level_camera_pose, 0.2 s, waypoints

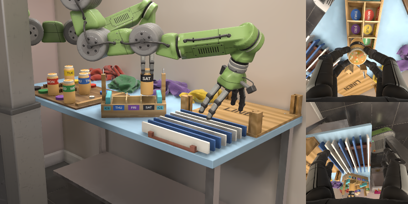R 225 376 1246, -21 94 28, -80 0 -61, 126, tips 18 -74 147, 18 74 147, -18 74 147, -18 -74 147. L -25 333 1680, -1 100 1, -3 -1 100, 31, tips 19 23 146, 18 -24 147, -18 -23 147, -18 25 147. Base. Camera 532, 0 27 96, 100 0 0
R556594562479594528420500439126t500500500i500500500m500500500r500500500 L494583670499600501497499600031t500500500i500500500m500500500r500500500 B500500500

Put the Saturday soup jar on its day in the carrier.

L495584668500600501497499600016t499473488i500542478m500541477r500459478
